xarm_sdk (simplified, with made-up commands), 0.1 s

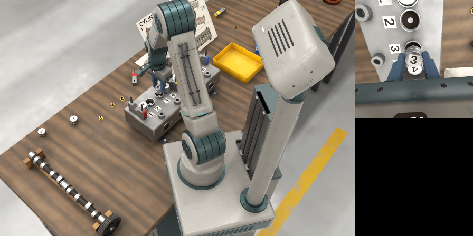R 129 -413 169, 0 1 -100, 60 -80 -1, 30. Base. Camera 278 610 1312, -13 -59 -80, -98 22 0
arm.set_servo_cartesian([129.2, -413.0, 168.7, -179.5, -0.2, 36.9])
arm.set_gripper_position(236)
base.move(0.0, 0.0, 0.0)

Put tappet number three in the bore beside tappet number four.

arm.set_servo_cartesian([129.4, -412.0, 164.1, -179.6, -0.1, 36.8])
arm.set_gripper_position(152)
base.move(-0.1, 0.0, 0.0)
